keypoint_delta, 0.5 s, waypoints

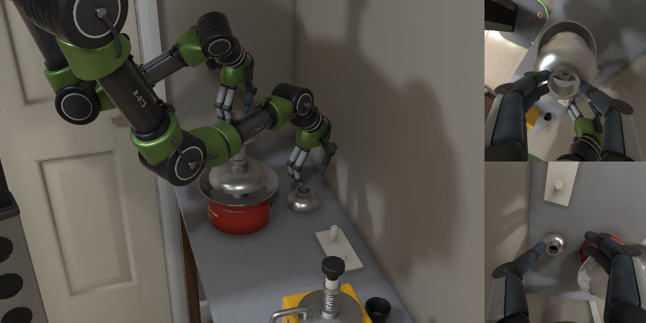R 149 938 1326, -2 100 -1, -82 -2 -57, 57, tips 0 -38 146, 12 37 147, -12 36 146. L -29 789 1366, -2 100 -3, 63 3 77, 40, tips 0 28 145, 12 -30 147, -12 -29 147. Camera 1101, -1 56 83, 100 2 0

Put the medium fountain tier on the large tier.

R500500500503500503496500498t500500500i500500500m500501500 L499583500492499489510500511t500481494i500516496m500516496
